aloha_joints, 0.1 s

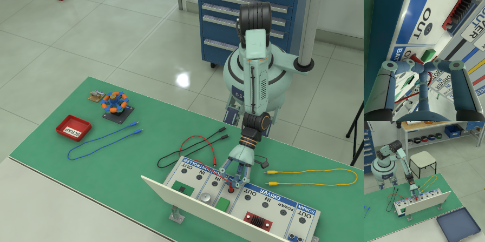R joints -22 32 115 35 -40 -20, 591 166 79, 85 -2 -52, 52 1 85, 3, tips 0 -10 129, 9 3 132, -9 2 132. Torso joints 213. Base. Camera 1199 421 1191, -54 -38 -75, -48 87 -9
[-0.388, 0.558, 2.016, 0.608, -0.697, -0.348, 0.02, 0.000, -0.010, 0.129, 0.009, 0.003, 0.132, -0.009, 0.002, 0.132, 0.213, 0.000, 0.000, 0.000]

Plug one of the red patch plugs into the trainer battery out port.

[-0.388, 0.558, 2.015, 0.608, -0.697, -0.349, 0.20, 0.000, -0.023, 0.134, 0.018, 0.010, 0.132, -0.020, 0.012, 0.132, 0.213, 0.000, 0.000, 0.000]
